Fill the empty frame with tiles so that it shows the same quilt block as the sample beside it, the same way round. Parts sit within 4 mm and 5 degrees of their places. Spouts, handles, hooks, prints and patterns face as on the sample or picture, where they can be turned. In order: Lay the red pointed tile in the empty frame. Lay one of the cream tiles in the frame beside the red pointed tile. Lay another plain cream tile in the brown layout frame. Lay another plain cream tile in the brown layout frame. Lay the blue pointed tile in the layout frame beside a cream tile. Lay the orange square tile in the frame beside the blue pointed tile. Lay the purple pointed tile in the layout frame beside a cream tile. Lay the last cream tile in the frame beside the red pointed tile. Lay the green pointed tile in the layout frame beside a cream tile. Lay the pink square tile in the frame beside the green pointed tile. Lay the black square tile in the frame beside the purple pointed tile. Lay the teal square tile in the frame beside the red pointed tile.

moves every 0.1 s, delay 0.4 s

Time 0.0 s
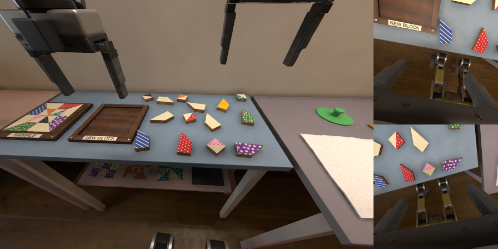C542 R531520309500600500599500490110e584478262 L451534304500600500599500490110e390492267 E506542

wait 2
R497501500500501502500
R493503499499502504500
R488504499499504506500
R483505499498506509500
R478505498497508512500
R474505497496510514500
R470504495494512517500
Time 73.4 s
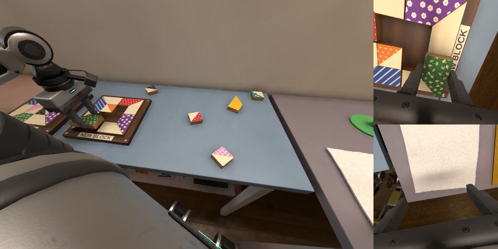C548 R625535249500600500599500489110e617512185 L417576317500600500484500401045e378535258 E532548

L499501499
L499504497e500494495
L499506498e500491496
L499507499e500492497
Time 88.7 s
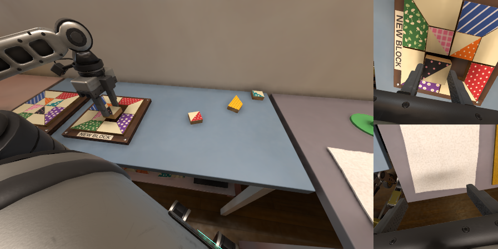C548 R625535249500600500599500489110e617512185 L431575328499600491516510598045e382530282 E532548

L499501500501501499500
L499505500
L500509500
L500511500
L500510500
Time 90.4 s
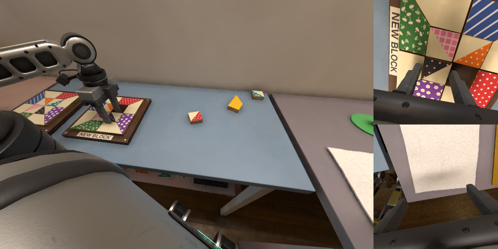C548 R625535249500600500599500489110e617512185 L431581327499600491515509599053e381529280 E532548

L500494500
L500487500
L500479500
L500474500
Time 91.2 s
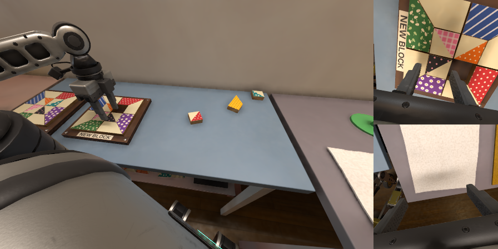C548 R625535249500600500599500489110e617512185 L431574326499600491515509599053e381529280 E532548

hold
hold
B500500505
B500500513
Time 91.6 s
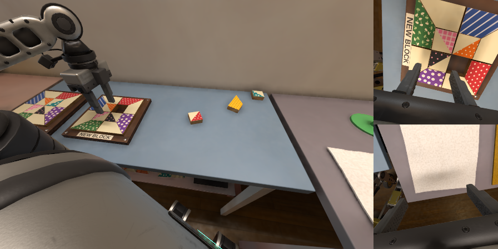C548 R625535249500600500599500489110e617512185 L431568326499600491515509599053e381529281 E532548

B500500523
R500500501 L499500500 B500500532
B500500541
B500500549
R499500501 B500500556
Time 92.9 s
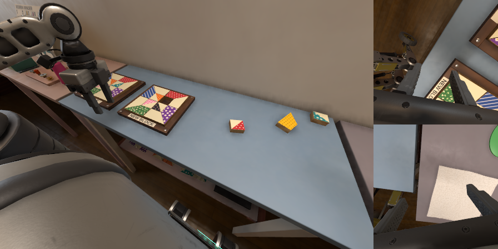C548 R625535249500600500599500489110e616511182 L430568326499600491515509599053e383529284 E532548

B500500579
B500500575
B500500571
B500500566
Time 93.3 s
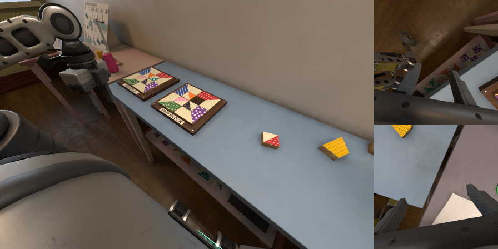C548 R625535249500600500599500489110e616511181 L430568326499600491515509599053e383529284 E532548

B500500561
B500500554
B500500546
L501500500 B500500537
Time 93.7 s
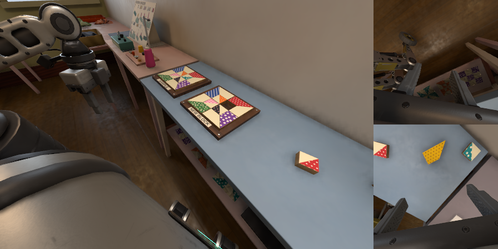C548 R625535249500600500599500489110e616511182 L430568326499600491515509599053e383529283 E532548

R501500499 B500500529
B500500520
R500500499 B500500511
R500500499 L501500501
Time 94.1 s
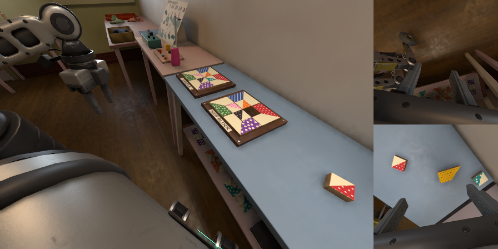C548 R625535249500600500599500489110e617511184 L430568326499600491515509599053e382529282 E532548

hold
hold
hold
E498500
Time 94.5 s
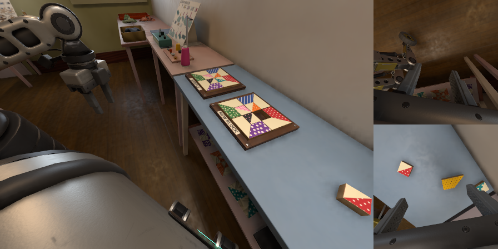C548 R625535249500600500599500489110e617512185 L431568326499600491515509598053e381529281 E532548

E483500
E455500
E421500
E390499
E370499
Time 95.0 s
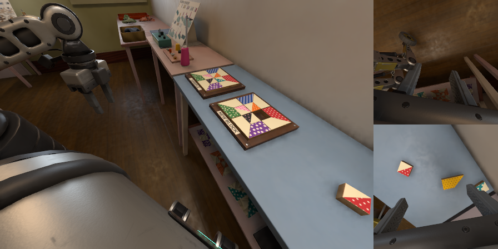C548 R625535250500600500599500490110e617512186 L430568326499600491514509599053e381529280 E532548

E362500
E369500
E390500
E423500
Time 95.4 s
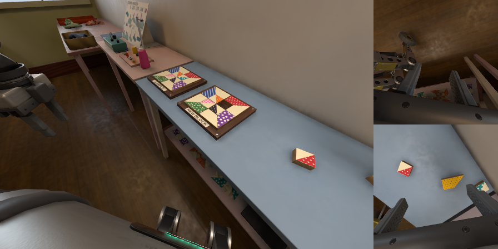C548 R609535291500600500597500524110e624512228 L401568297502600491480509598053e369529238 E512548

hold
hold
hold
hold
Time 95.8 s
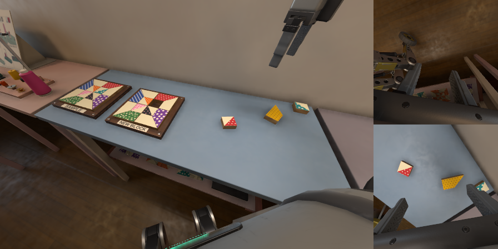C548 R559535339500600500571500571110e604512293 L378568236506600494433509573053e381529170 E481548

hold
hold
hold
hold
Le502493499
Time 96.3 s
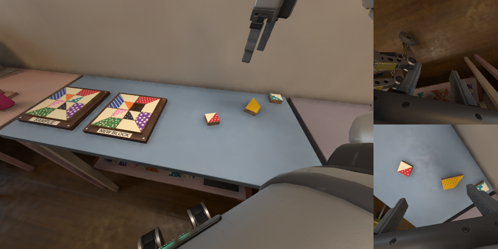C548 R548535345500600500563500577110e597512303 L377568224507600494426509566053e388529158 E475548

Le503486497
Le503484498
Le503485498
Le503484499
Le503484500
Le504483499
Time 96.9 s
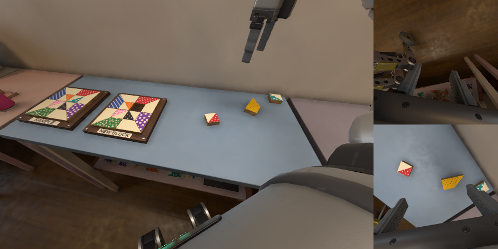C548 R548535345500600500563500577110e597512303 L377569224507600494426509566053e388526158 E475548

Le504482500
Le505481500
Le506479500
Le506478502
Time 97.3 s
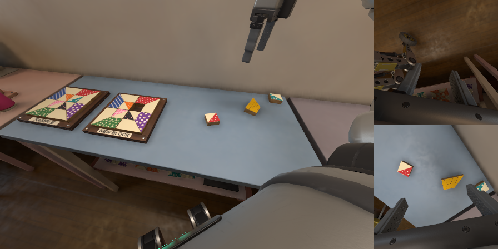C548 R548535345500600500563500577110e597512303 L377568224507600494426509566053e389519157 E475548

Le506477503
Le507476505
Le508474506
Le509473508
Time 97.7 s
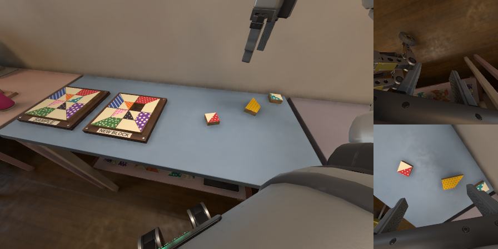C548 R548535345500600500563500577110e597512303 L377568224507600494426509566053e391511158 E475548

R501500500500500500460 L500498501e509474509
R504502501500503500500 L499488504e505484507
R511506503500507500500 L499476511501502501500e500494505
R526517507500517500500 L498466528502504501500e489500514
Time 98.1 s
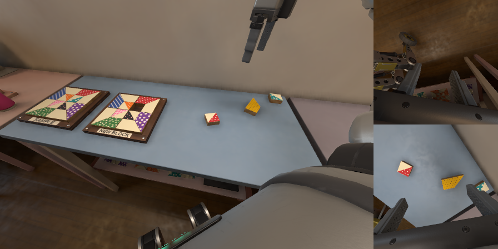C548 R548535345500600500563500577110e597512303 L377568224507600494426509566053e394501160 E475548

R540529511500527500500 L498461544502506502500e479501528
R547541513500531500500 L497460552502507502500e479494538
R549548513500533500500 L497462553502507502500e488482545
R552553514500535500500 L497465553502507502500e494479547
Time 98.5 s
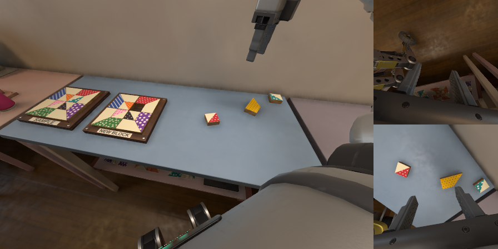C548 R551537346500600500569500572070e598513303 L377561228506600495427508568053e396493163 E475548

R555557515500536500500 L497467553503507502500
R553551514500535499500 L498475541503505502500
R549539513501532499500 L499485524502503502500
R536524509501524499500 L499493510
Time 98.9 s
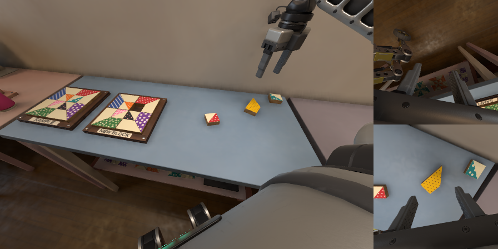C548 R571555351499600500595501532070e607522295 L376544250502600497434504575053e389489179 E475548

R520512505501514500500
R508504503501506500500
R502501501
hold
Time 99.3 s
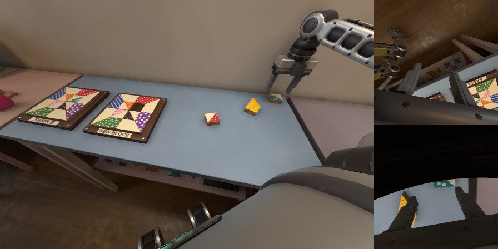C548 R594575357500600499598500482070e612528288 L375535265500600500439500579053e390482194 E475548

hold
R500501502500499500500
R500502503500498500500
R500503503
R500503503500498500500
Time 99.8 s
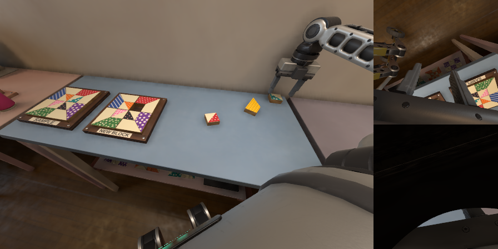C548 R597577358500600500596500474070e612529287 L375535265500600500439500579053e390481195 E475548

R500506502
R500509501
R500510500
R500509500
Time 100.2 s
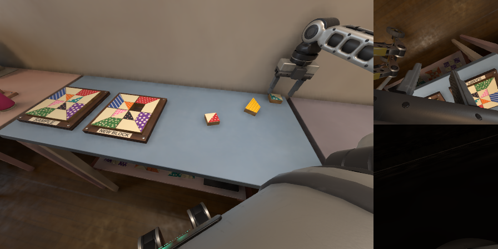C548 R597578359500600500597500475070e612529288 L375535265500600500439500579053e390481195 E475548

R500506500
R500503500500500500460
R500501500500500500460
R500500500500500500460
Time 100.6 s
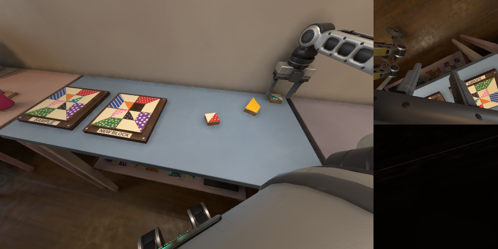C548 R597581359500600500597500477070e612529288 L375535265500600500439500579053e390482195 E475548

R500500500500500500490
R499500500500500500490
R499500500500500500490
R500500500
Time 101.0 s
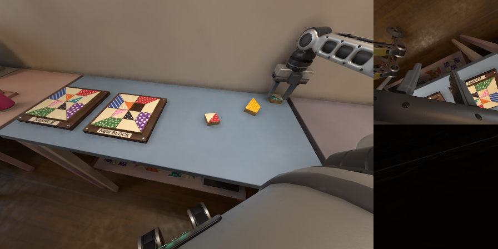C548 R597583359500600500597500477046e612529288 L375535265500600500439500579053e390482195 E475548

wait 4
R500494500
R499487500
R495481499500498500500
R487479498500496500500
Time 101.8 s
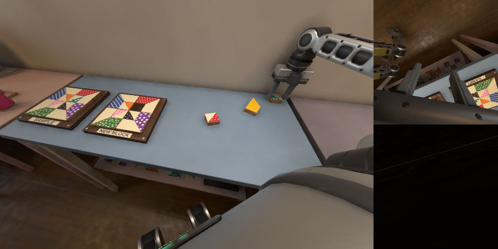C548 R597583359500600500597500477045e612529288 L375535265500600500439500579053e390481195 E475548

R469480497500491500500
R452484495499485500500
R440491492499481500500
R435498491500480500500e487491517
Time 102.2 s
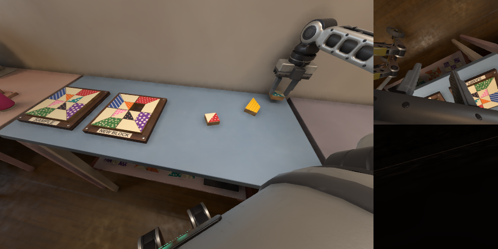C548 R596577359500600500598500479045e612529289 L375535265500600500439500579053e390481195 E475548

R433501491500479500500e483487521
R433500492500479501500
R433500491500479501500
R433500491500479501500
